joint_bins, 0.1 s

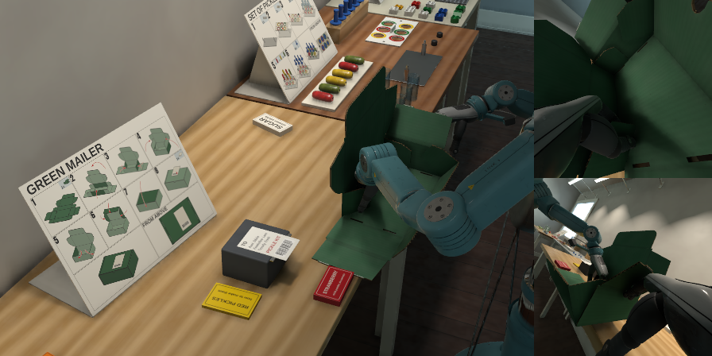R joints -17 14 -7 132 51 -48 -26, 350 -88 947, 28 51 -81, 72 45 53, 96, tips 15 -12 123, 17 101 125, 4 106 125. L joints 47 43 -64 102 60 -49 -25, 466 136 882, 19 7 -98, -33 94 0, 0, tips 17 -37 124, 17 -50 123, 5 -47 122. Torso joints 372. Base. Camera 68 1527 1912, 35 -75 -55, -91 -42 0

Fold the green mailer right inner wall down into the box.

125 119 123 130 105 131 139 255 128 128 128 128 128 128 128 128 128 128 128 128 127 128 128 128 0 128 128 128 128 128 128 128 128 128 128 128 128 128
